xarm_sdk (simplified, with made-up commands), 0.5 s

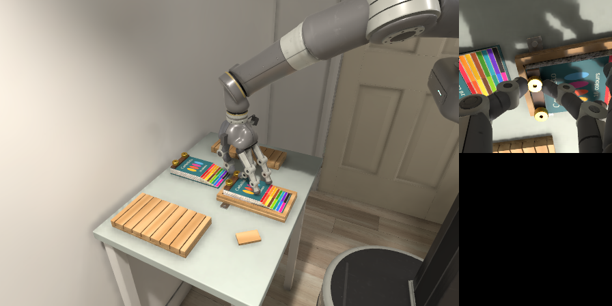R 632 164 63, 0 0 -100, -95 32 0, 16, tips 0 -21 176, 30 97 176, 0 17 177, -30 98 175. Base. Camera 369 869 599, 32 -79 -53, -93 -37 -1
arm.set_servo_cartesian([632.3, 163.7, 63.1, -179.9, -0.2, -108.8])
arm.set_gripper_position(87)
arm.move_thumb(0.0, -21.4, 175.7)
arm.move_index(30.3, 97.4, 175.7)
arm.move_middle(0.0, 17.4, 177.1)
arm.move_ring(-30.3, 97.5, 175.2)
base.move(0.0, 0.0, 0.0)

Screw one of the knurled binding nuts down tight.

arm.set_servo_cartesian([631.4, 163.6, 63.9, -179.9, -0.2, -112.3])
arm.set_gripper_position(110)
arm.move_thumb(0.0, -24.6, 175.8)
arm.move_index(30.3, 96.9, 175.9)
arm.move_middle(0.0, 20.5, 177.3)
arm.move_ring(-30.3, 94.5, 176.2)
